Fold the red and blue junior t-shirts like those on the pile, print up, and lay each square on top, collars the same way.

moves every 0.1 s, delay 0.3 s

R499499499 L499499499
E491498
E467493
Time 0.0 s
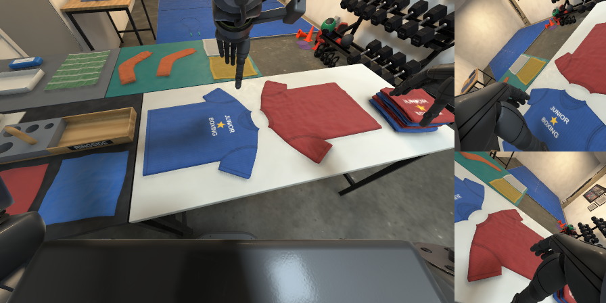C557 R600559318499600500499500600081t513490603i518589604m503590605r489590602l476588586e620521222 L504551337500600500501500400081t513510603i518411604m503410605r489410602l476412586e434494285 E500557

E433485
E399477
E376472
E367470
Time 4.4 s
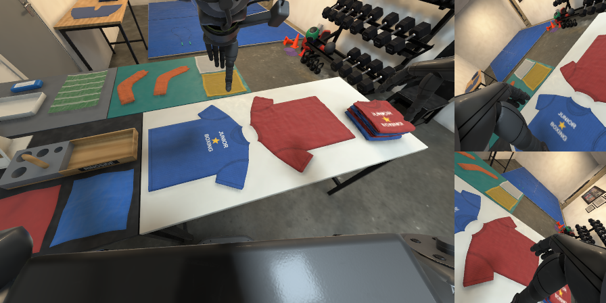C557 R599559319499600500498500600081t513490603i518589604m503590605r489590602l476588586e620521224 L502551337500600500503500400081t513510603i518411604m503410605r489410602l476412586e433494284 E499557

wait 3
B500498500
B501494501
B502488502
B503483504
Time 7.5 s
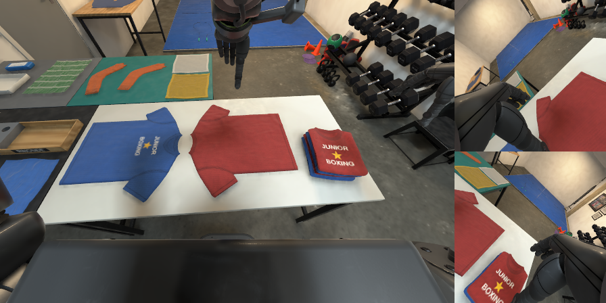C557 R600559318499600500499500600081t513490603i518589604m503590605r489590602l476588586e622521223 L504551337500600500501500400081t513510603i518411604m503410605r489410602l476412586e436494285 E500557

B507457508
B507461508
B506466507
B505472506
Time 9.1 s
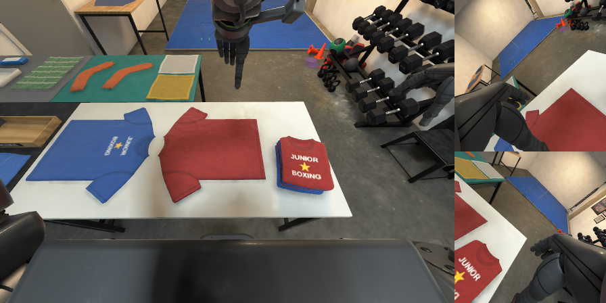C557 R600559318499600500499500600081t513490603i518589604m503590605r489590602l476588586e620521222 L504551337500600500501500400081t513510603i518411604m503410605r489410602l476412586e434494285 E500557

R498522499498503504500e509519504
R495536500497505507500e513531508
R489549502496505508500e516540513
R478559504495504509500e516547521
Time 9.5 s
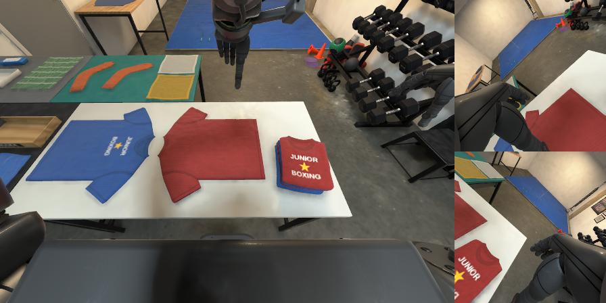C557 R600561318498600499500501600081t513490603i518589604m503590605r489590602l476588586e621523222 L504551337500600500501500400081t513510603i518411604m503410605r489410602l476412586e434494285 E500557

R464564507494502509500e515552531
R448565510494499508500e513553540
R433562511495496506500e508550550
R421556510497493504500e501546559
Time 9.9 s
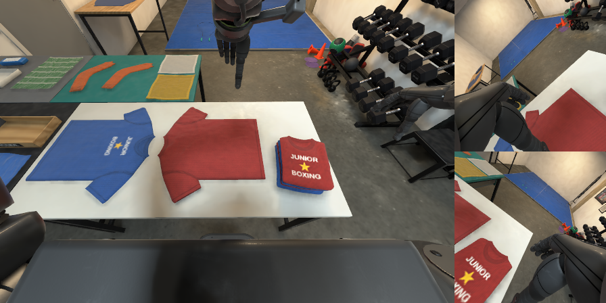C557 R596577319489599495505506600081t513490603i518589604m503590605r489590602l476588586e626537228 L504551337500600500501500400081t513510603i518411604m503410605r489410602l476412586e434494285 E500557

R414549507499490501500e495536565 Le502500501
R413539503501488498500e490526568
R417530498504487495500e484510570
R425524493506486493500e479500567
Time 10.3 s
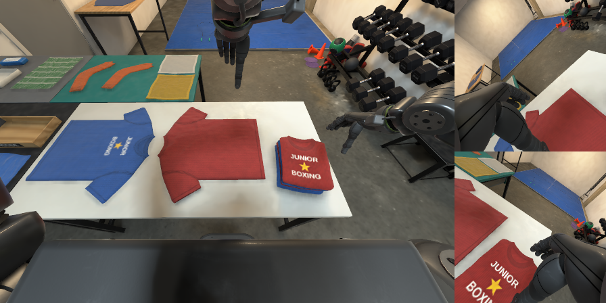C557 R575598322482598489500512599081t513490603i518589604m503590605r489590602l476588586e627553245 L504551337500600500501500400081t513510603i518411604m503410605r489410602l476412586e434493285 E500557

R437518489507487492500e477491560
R450513487508487492500e478485551
R463510487508489492500e479481541
R475507489507491494500e482482530
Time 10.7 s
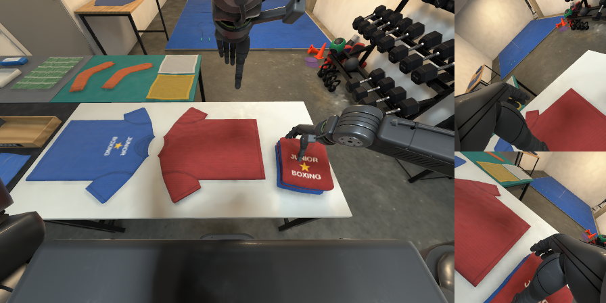C557 R549608322489599490486508599081t513490603i518589604m503590605r489590602l476588586e621555267 L504551337500600500501500400081t513510603i518411604m503410605r489410602l476412586e434493284 E500557

R484504492505494495500e486485522
R490502495503496497500e492491513
hold
hold
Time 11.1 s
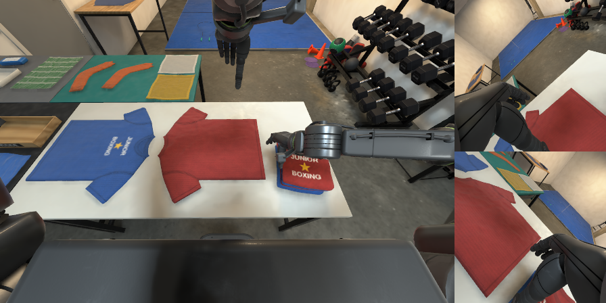C557 R537612318498600498475501597081t513490603i518589604m503590605r489590602l476588586e615549279 L504551337500600500501500400081t513510603i518411604m503410605r489410602l476412586e434494284 E500557

hold
hold
hold
hold
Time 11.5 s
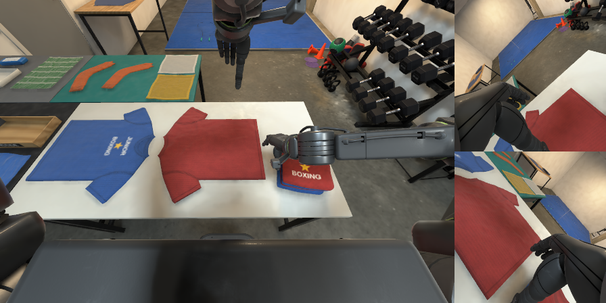C557 R536612318500600500472500596081t513490603i518589604m503590605r489590602l476588586e614548280 L504551337500600500501500400081t513510603i518411604m503410605r489410602l476412586e434494284 E500557

R498499498
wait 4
L499500498499499498500
L502504496496497494500
L507511491491494485500e492507506
L513517486484489475500e487511509
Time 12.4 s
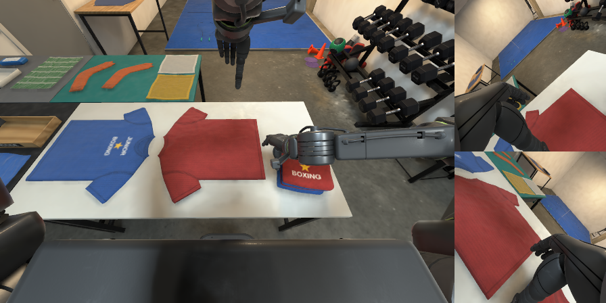C557 R535612317500600500472500596081t513490603i518589604m503590605r489590602l476588586e614548281 L504551337500600500501500400081t513510603i518411604m503410605r489410602l476412586e434494284 E500557

L518521480476482464500e480516511
L523520475467473454500e474522514
L527515473457464446500e468528515
L527506475446454440500e463533516
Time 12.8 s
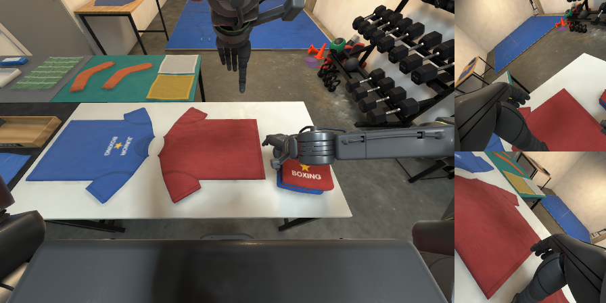C557 R535612318500600500472500596081t513490603i518589604m503590605r489590602l476588586e614548281 L508555334518598489508488401081t513510603i518411604m503410605r489410602l476412586e430496287 E500557

L522496483434445437500e459539515
L512487496423437436500
L498485513412431437500
L479490531403427438500
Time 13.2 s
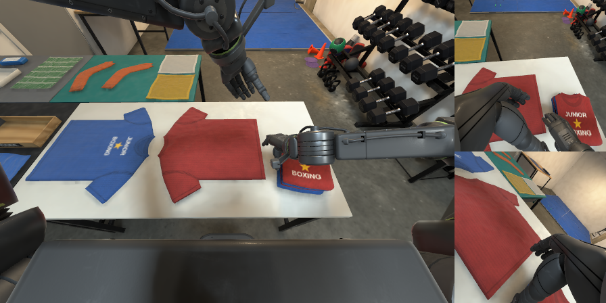C557 R535612317500600500472500596081t513490603i518589604m503590605r489590602l476588586e614548281 L519558325577556471520434428081t513510603i518411604m503410605r489410602l476412586e420506291 E500557

L459504544396425438500
L440524550392424439500
L425547547392424439500e455555486
L414568536396424441500e460552481
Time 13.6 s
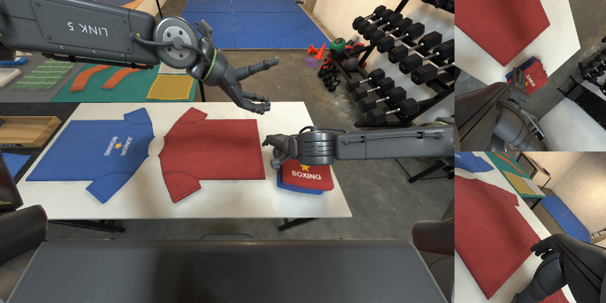C557 R535612317500600500472500596081t513490603i518589604m503590605r489590602l476588586e614548281 L519552331594483530476405521081t513510603i518411604m503410605r489410602l476412586e405521293 E500557

L409583518403425444500e464545476
L410591497412425448500e467540473
L415592478422427455500e470534471
L423586463432430463500
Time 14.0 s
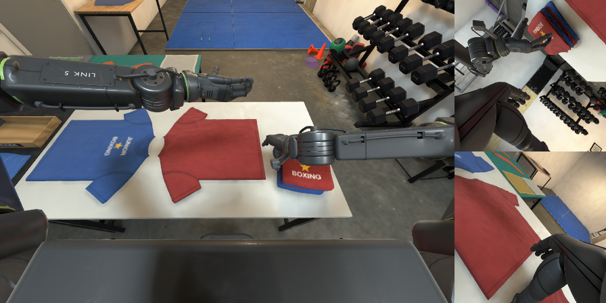C557 R535612317500600500472500596081t513490603i518589604m503590605r489590602l476588586e614548281 L493568349528524593404499529081t513510603i518411604m503410605r489410602l476412586e391538287 E500557

L434576453443436472500
L445562450453444480500
L457548453463454486500
L469533462473465491500
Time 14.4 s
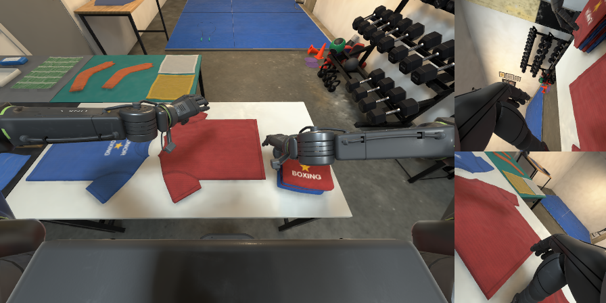C557 R535613317500600500472500596081t513490603i518589604m503590605r489590602l476588586e614548281 L465600341497588547431532435081t513510603i518411604m503410605r489410602l476412586e382549277 E500557

L481520474483477496500
L490510485491488499500
L496503494496495500500
hold
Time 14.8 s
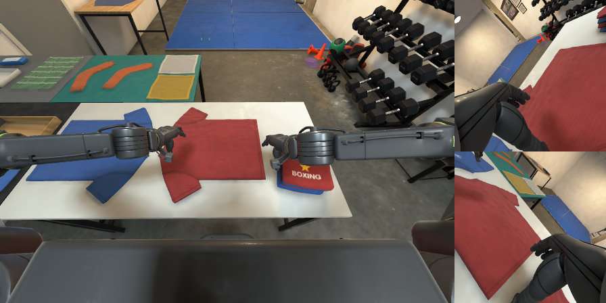C557 R535613318500600500472500596081t513490603i518589604m503590605r489590602l476588586e614549281 L451616325500600505477505403081t513510603i518411604m503410605r489410602l476412586e378554271 E500557

hold
hold
hold
hold
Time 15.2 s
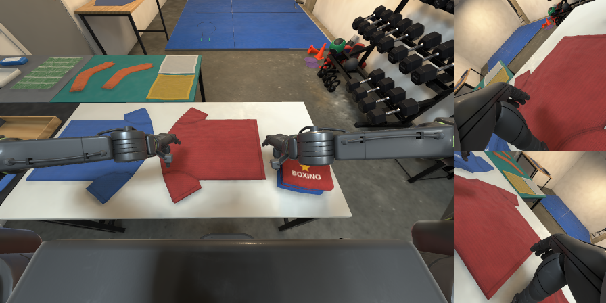C557 R535613318500600500472500596081t513490603i518589604m503590605r489590602l476588586e614548281 L449618323500600500484500401081t513510603i518411604m503410605r489410602l476412586e378554271 E500557

L501499498
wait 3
R500502499r500499500l500499500 L500501497r500501500l500501500
R500505499500501500500t500502501i500498501m500497500r500497500l500498501 L500503494t500498501i500502501m500503500r500503500l500502501
R500509498t500507502i500497501m500498500 L500506491t500493502i500503501m500502500
R500511498500502500500t500502501i500498501m500498500 L500508489t500498501i500502501m500502500
